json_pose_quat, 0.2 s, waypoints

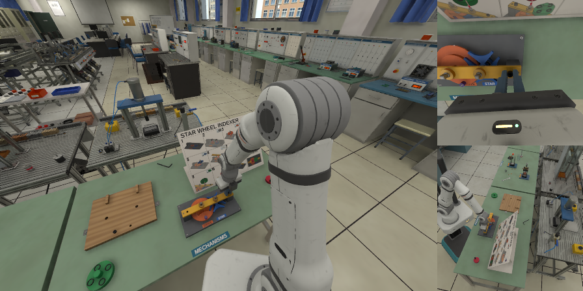R 402 167 80, 0 0 -100, 61 -79 0, 12. Base. Camera 8 161 715, 75 10 -65, 13 -99 0
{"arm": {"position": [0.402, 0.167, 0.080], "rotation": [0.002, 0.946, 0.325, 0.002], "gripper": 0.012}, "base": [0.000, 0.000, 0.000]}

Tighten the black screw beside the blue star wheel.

{"arm": {"position": [0.402, 0.168, 0.079], "rotation": [0.000, 0.927, 0.376, 0.002], "gripper": 0.027}}
